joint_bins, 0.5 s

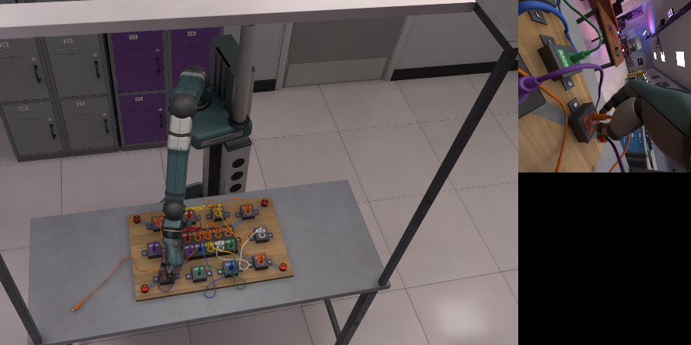R joints -61 58 90 -18 -35, 402 595 59, 45 9 -89, 3 99 12, 6, tips 9 32 123, 15 61 125, 7 46 62. Torso joints 744. Base. Camera 692 1547 1846, -35 -54 -77, -90 43 10

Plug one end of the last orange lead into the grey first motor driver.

128 119 132 133 128 18 129 128 128 128 129 127 128 128 129 128 128 128 128
